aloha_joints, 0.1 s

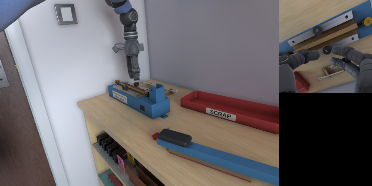R joints 123 8 -115 95 -69 31 116, 746 96 108, -1 -1 -100, 51 86 -1, 26, tips 0 -25 159, 15 24 160, -15 24 160. Torso joints 457. Camera 264 -569 339, 56 75 -35, 78 -62 -10
[2.144, 0.144, -2.000, 1.653, -1.196, 0.541, 2.017, 0.17, 0.000, -0.025, 0.159, 0.015, 0.024, 0.160, -0.015, 0.024, 0.160, 0.457]

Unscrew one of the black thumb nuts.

[2.134, 0.146, -2.001, 1.657, -1.185, 0.524, 2.037, 0.17, 0.000, -0.024, 0.158, 0.015, 0.024, 0.160, -0.015, 0.023, 0.160, 0.456]
